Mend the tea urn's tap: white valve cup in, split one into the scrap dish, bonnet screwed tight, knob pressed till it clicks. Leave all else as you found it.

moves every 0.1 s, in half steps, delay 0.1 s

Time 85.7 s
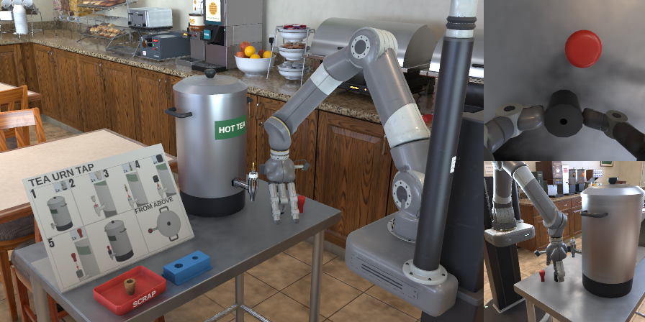C520 R531682640499600500516500401038t500468658i530623659m500529661r470624657e587546592

Rt500504499i500501499m500495498r500498501
Rt500506497i500497502m500490495r500494505
Rt500508496i500493506m500485493r500493506
R502496500t500508497i500492507m500486494r500492506
R502476500i500494505r500492506
R500454498500498500500i500495504r500492506
R498428498t500508497i500496503r500492505
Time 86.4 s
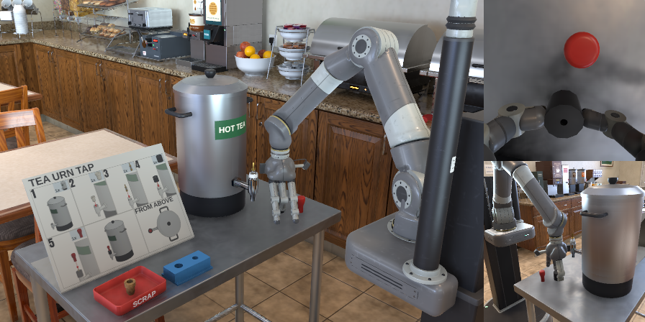C520 R532678640499600500517500401035t500469657i530613667m500527659r470614666e588543589

R498412498i500496502r500492505
R495402497500498500500r500492505
R493402493i500498501r500492505
R488404486i500494503r500492504
R480406479498498498500i500493504
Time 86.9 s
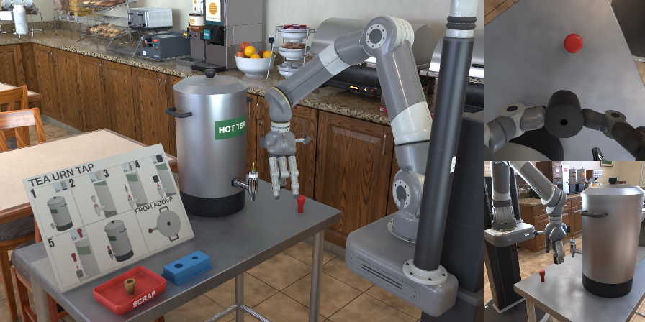C520 R530653638499600501518501402035t500469657i530607670m500527659r470602673e594535577

R478406475
R473408474500498500500i500495503r500496501
R467412469500498500500
R460420464
R450442457498498500500
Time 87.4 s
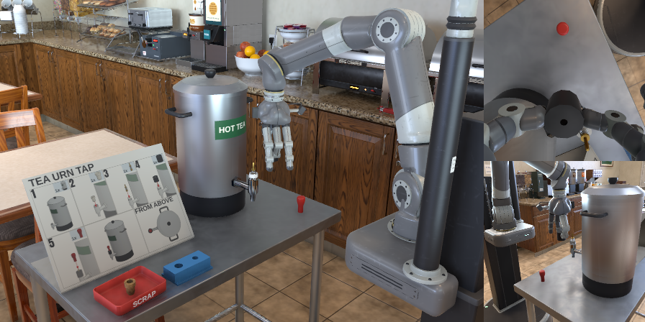C520 R523628630499600501520501402035t500469657i530599675m500527659r470594676e595531567

R444466452498496500500
R449498460
R463524472
R481532485
R495526495
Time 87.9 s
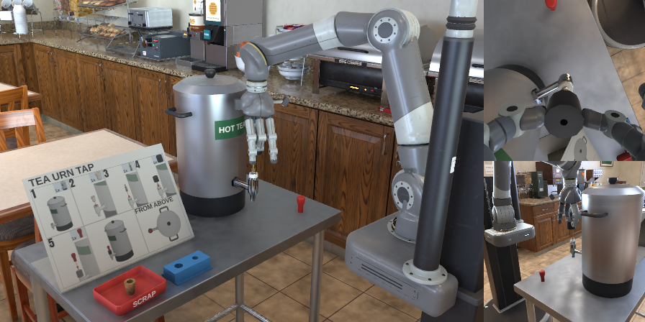C520 R511625620499600500521500402035t500469657i530598675m500527659r470594676e591532567

R500516500
R500506502
hold
hold
R500502500
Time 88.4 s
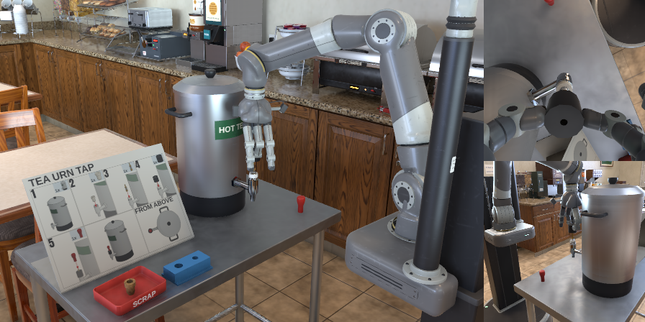C520 R510628620499600500521500402035t500469657i530598675m500527659r470594676e591532568

R500506500
R500510500
R500510500
R500510500500500498500
R502510500
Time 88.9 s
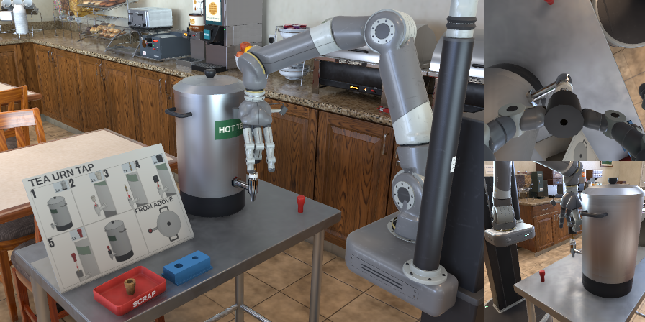C520 R510630620499600500522500402035t500469657i530598675m500527659r470594676e590533569

R500510500
R500510500
R500512498
R502512500
R502510500
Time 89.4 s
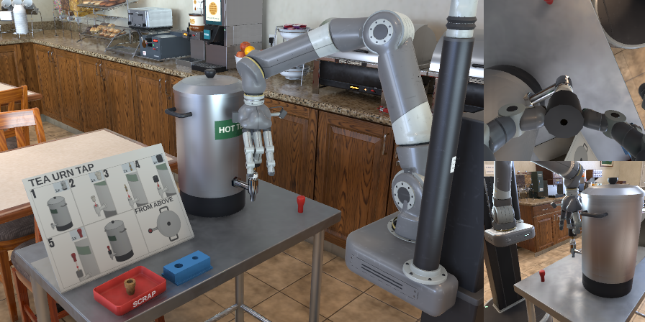C520 R510633620500600500521500402035t500469657i530598675m500527659r470594676e590533570

R500510500
R500510500
R500510500
R500510500
R500510500
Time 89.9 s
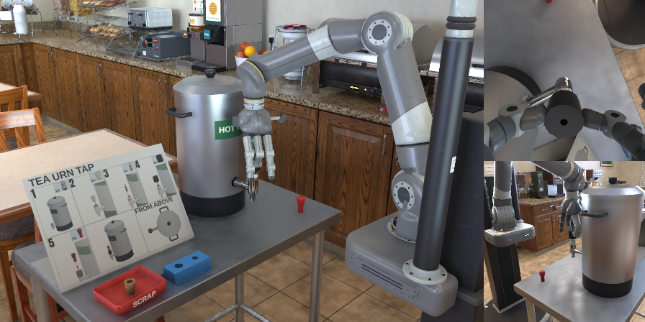C520 R510636620500600500521500402035t500469657i530598675m500527659r470594676e589533571

R500510500
R500510500
R500510500
R500510500
R500510500
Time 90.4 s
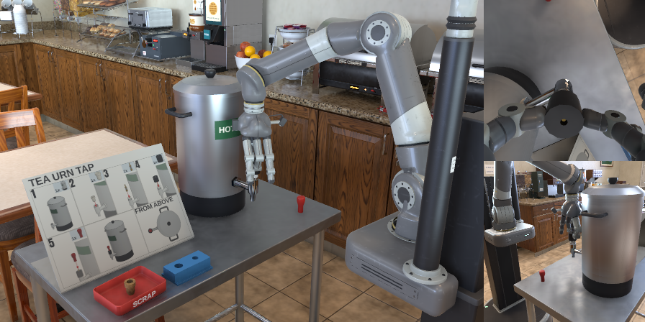C520 R510639620500600500521500402035t500469657i530598675m500527659r470594676e588534571

R500510500
R500510500
R500510500
R500510500
R500512500
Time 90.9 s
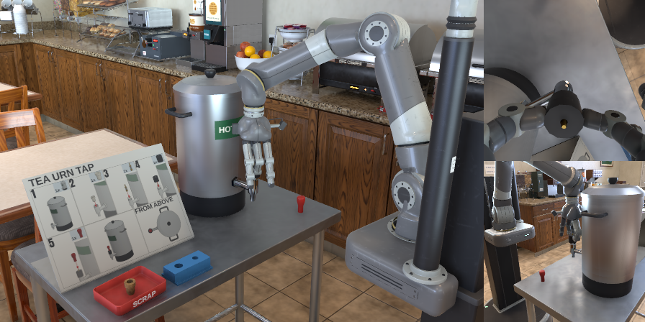C520 R510642620500600500521500402035t500469657i530598675m500527659r470594676e588535572

R500510500
R500500500
hold
R502500500
hold
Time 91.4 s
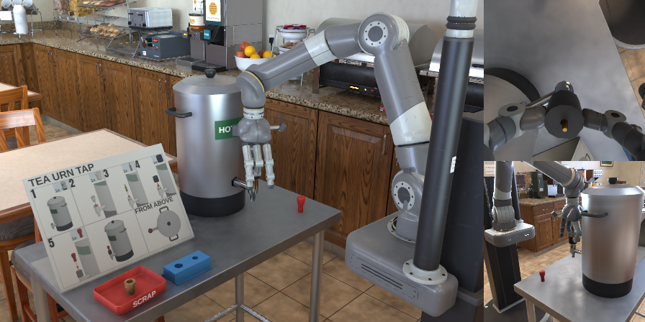C520 R510643620500600500522500402035t500469657i530598675m500527659r470594676e588535573

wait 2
R500500500500542498500
R500500500500584498500t500512495i500501499m500481492r500501500
R500500500502598500500t500513495i500500499m500480492
R500500500502600500500m500479491
R500500500500600500500i500497501
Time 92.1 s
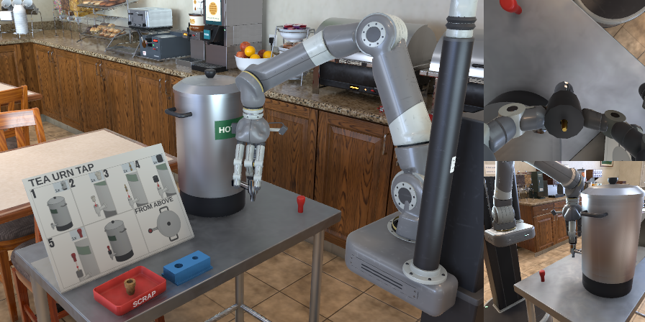C520 R510643620500600500463500407034t500470657i530598675m500527659r470595676e586534570

R500500500500600500500t500512495m500481492
R500500500500600500500t500505498i500499501m500491497
R500498500500598500500t500499500i500501499m500500501
R500498500500572500500t500498500i500502499m500501500
R500500500500532500500t500497500m500502500
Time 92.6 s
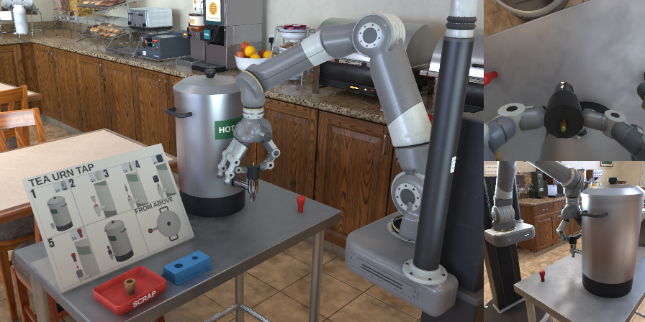C520 R510643620500600499403500475037t500468657i530597675m500528660r470595676e583534568

R500500500500480500500t500497500m500503500
R502500500500432500500t500495501i500510495m500506500r500511494
R502500500500406500500i500518489m500505500r500517491
R500500500500400500500t500498500i500519488r500517490
R500500500500400500500i500516489m500501500r500515490
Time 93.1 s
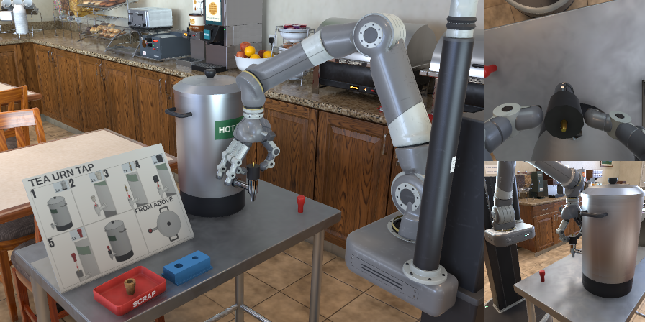C520 R510643620500600499424500435048t500463658i530610668m500534660r470607670e585534569

R500500500500400500500i500510492r500513491
R502500500500402500500t500505500i500507494m500495500r500512491
R500500500500402500500
R500500500500414500500t500504500m500495500
R500500500500452500500m500499500
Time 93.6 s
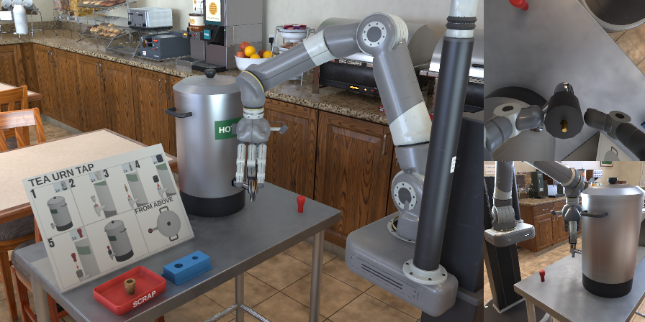C520 R510643620501600500509500400041t500467658i530624657m500531660r470624657e587535572

R500500500500498500500t500504499i500498502m500495498r500499501
R500500500500550500500t500507498i500493506m500490496r500495504
R500500500500586500500t500509497m500488495r500491508
R500500500500600500500t500507498i500492506
R500498500500600500500i500492506m500490497r500492506
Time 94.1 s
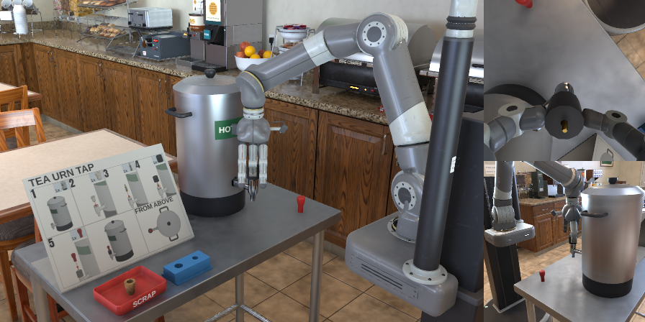C520 R510643620501600500477500403035t500469657i530619662m500528659r470619662e586534571

R500498500500600500500i500492506m500491497r500492506
R500500500500598500500t500505499m500493498r500495504
R500500500500598500500t500502499i500501499m500497499r500501499
R500500500500596500500t500499500i500505496m500501500r500505496
R500500500500564500500t500498500m500502500
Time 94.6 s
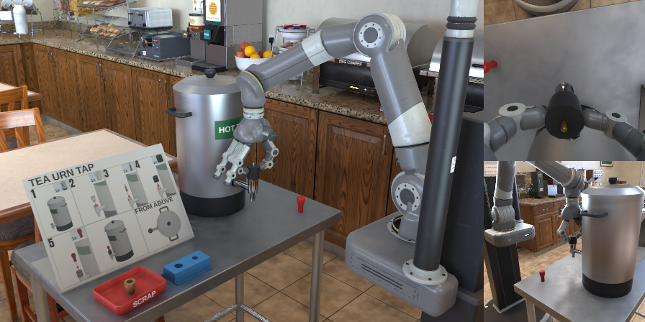C520 R510643620500600499407500462036t500469658i530611667m500529660r470611668e584534568

Rt500496500m500503499
R500500500500470500500t500496500m500503499
R500500500500424500500m500503500
R502500500500404500500i500503498r500505496
R502500500500402500500t500498500i500506495r500509493
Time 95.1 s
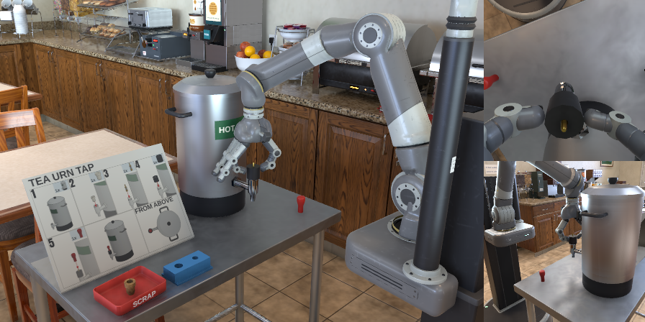C520 R510643620500600499415500447045t500465658i530616664m500533659r470612667e585534569

R500500500500402500500i500507495
R498500500500400500500i500505495m500501500r500506495
R500500502500400500500t500504500i500504497m500495500r500507494
R500500500500402500500
R500500500500422500500
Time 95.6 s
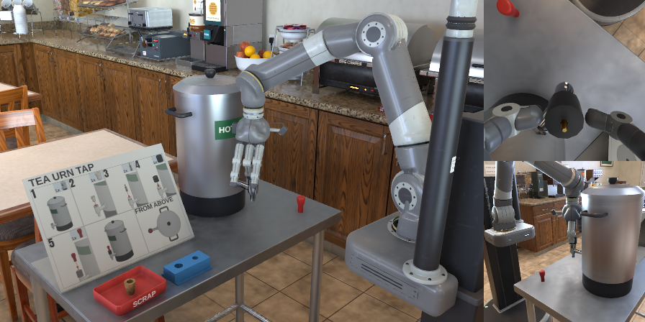C520 R510643620501600500495500400043t500465658i530625657m500532660r470622659e587535572

R500500500500460500500m500499500
R500500500500510500500t500504499i500498502m500495498r500498501
R500500500500560500500t500507498i500495505m500490496r500494505
R500500500500590500500t500508497i500491508m500488495r500493506
R500500500500600500500t500508497i500491507m500488496r500492506
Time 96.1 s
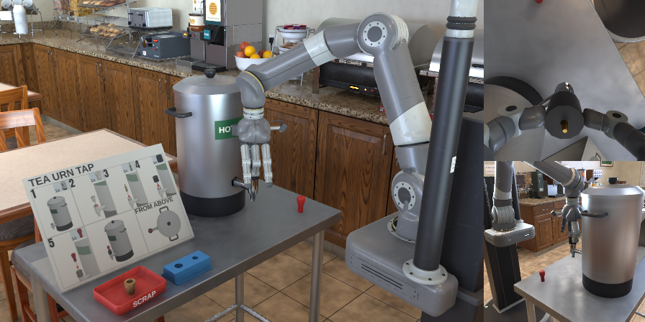C520 R510643620501600500492500400036t500469657i530621660m500529659r470621660e586535571

R500500500500600500500t500507498i500492506m500490497r500492506
R500500500500598500500t500506498i500492506m500491497r500492506
R500500500500598500500t500504499i500496503m500493498r500496503
R500500500500600500500t500501499i500501499m500498499r500502499
R500500500500592500500t500499500i500505496m500501500r500505496
